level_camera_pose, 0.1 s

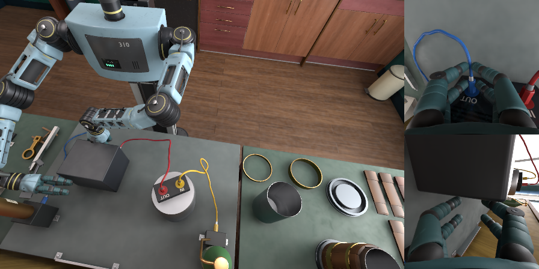R -506 740 203, 87 49 1, 49 -87 -8, 34, tips 19 -25 131, 19 25 131, -19 25 131, -19 -25 131. L -452 783 428, -26 96 4, 95 26 -19, 3, tips 19 7 132, 19 -12 133, -19 -13 131, -19 13 130. Base. Camera 846, 4 85 53, 100 -4 0
R374685301587549501549413492034t500500500i500500500m500500500r500500500 L387696357474596504595526481003t500500500i500500500m500500500r500500500 B500500500

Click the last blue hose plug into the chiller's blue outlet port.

R359681300586552500551415492033t499500500 L389688360474596504595526481019t500518499i500488498m500489500r500511501
